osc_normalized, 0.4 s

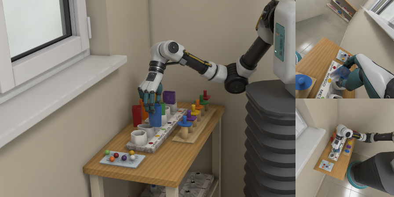R 459 -267 142, 0 0 -100, 55 84 0, 28, tips 15 25 124, 24 68 125, 6 68 125, -10 42 56, -22 41 52. Base. Camera 576 1447 809, -5 -94 -34, -100 7 -5

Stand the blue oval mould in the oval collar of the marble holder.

[0.174, -0.151, -0.020, 0.003, -0.005, 0.125, 0.72, 0.000, 0.000, 0.000, 0.000, 0.000, 0.000, 0.000, 0.000, 0.000, -0.006, 0.007, -0.006, 0.000, 0.000, 0.000, 0.000, 0.000, 0.000]
